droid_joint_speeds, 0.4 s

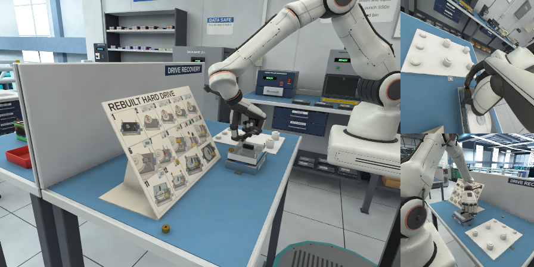R joints -33 36 96 -48 101 130, 486 180 54, -1 -4 -100, -50 -86 4, 0, tips 21 51 154, 31 81 156, 9 62 91, -14 59 81, -31 59 73. Torso joints 590. Base. Camera 218 1053 369, 45 -84 -31, -88 -48 4

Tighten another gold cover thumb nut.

[0.46, 0.18, -0.31, 0.83, 0.28, 1.03, 1.00, 0.003, 0.001, 0.000, 0.000, 0.000, 0.000, 0.000, 0.003, -0.003, 0.000, 0.003, -0.002, 0.000, 0.000, 0.000, 0.000, 0.000, 0.000, 0.000]
